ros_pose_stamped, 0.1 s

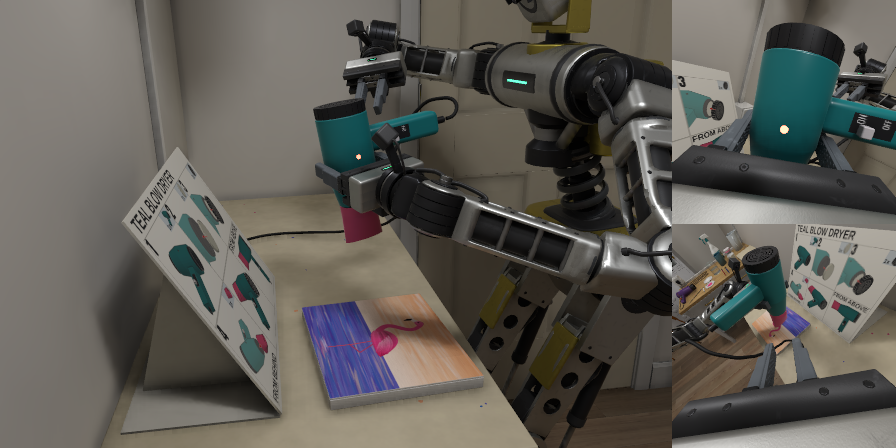R 381 -37 1112, 33 76 -57, 86 -49 -15, 24. L 461 142 1053, 35 -93 11, -93 -34 12, 77. Base. Camera 631 991 1248, -17 -93 -32, -98 19 -4
right_pose: {position: {x: 0.3813, y: -0.0365, z: 1.1122}, orientation: {x: -0.783, y: -0.413, z: -0.364, w: 0.291}}
right_gripper: {position: 0.0241}
left_pose: {position: {x: 0.4610, y: 0.1416, z: 1.0530}, orientation: {x: 0.572, y: -0.346, z: 0.586, w: 0.457}}
left_gripper: {position: 0.0767}
base: {forward: 0.0000, left: 0.0000, turn_left: 0.000}

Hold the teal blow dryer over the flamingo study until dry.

right_pose: {position: {x: 0.3810, y: -0.0367, z: 1.1123}, orientation: {x: -0.783, y: -0.413, z: -0.364, w: 0.290}}
left_pose: {position: {x: 0.4370, y: 0.1307, z: 1.0513}, orientation: {x: 0.597, y: -0.348, z: 0.578, w: 0.434}}
left_gripper: {position: 0.0665}
